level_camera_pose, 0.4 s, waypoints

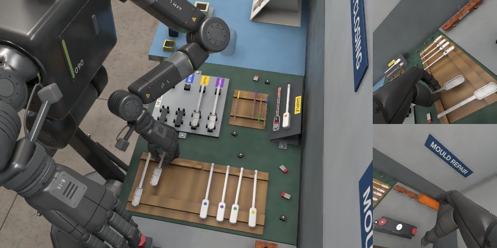R -133 609 272, 0 100 0, 93 0 -35, 96, tips 15 -12 123, 21 106 124, 4 106 125, -13 107 122, -28 104 102. L -71 1044 660, -8 100 1, -98 -8 19, 4, tips 15 -36 124, 24 -54 126, 6 -55 125, -10 -41 59, -21 -41 53. Base. Camera 1102, 0 80 60, 100 0 0
R467652318500600500593500465096t500500500i500500500m500500500r500500500l500500500 L482761415492600501402492519004t500500500i500500500m500500500r500500500l500500500 B500500500

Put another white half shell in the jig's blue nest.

L492761457484599502403484519000t501493498i499505498m500504498l501501501
